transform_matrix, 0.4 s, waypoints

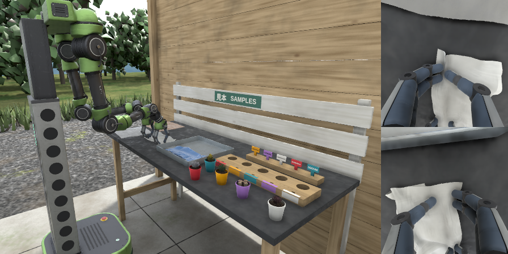R 519 -83 817, 1 0 -100, -100 0 -1, 29, tips 0 -24 145, 12 22 146, -12 22 146. L 509 85 815, 0 0 -100, 100 0 0, 2, tips 0 9 142, 12 -11 144, -12 -10 144. Base. Camera -247 -1469 1320, 57 78 -25, 81 -59 -1
right matrix: 0.002 -1.000 0.007 0.519 -1.000 -0.002 0.001 -0.083 -0.001 -0.007 -1.000 0.817; gripper: 0.029; thumb: 0.000 -0.024 0.145; index: 0.012 0.022 0.146; middle: -0.012 0.022 0.146
left matrix: 0.001 1.000 -0.001 0.509 1.000 -0.001 -0.001 0.085 -0.001 -0.001 -1.000 0.815; gripper: 0.002; thumb: 0.000 0.009 0.142; index: 0.012 -0.011 0.144; middle: -0.012 -0.010 0.144
base: 0.000 0.000 0.000

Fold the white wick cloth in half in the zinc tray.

right matrix: 0.002 -1.000 0.004 0.518 -1.000 -0.002 -0.001 -0.083 0.001 -0.004 -1.000 0.814; gripper: 0.009; thumb: 0.000 -0.010 0.141; index: 0.012 0.011 0.143; middle: -0.012 0.011 0.144
left matrix: 0.001 1.000 -0.001 0.508 1.000 -0.001 -0.001 0.085 -0.001 -0.001 -1.000 0.813; gripper: 0.000; thumb: 0.000 -0.010 0.132; index: 0.012 0.005 0.137; middle: -0.012 0.006 0.137
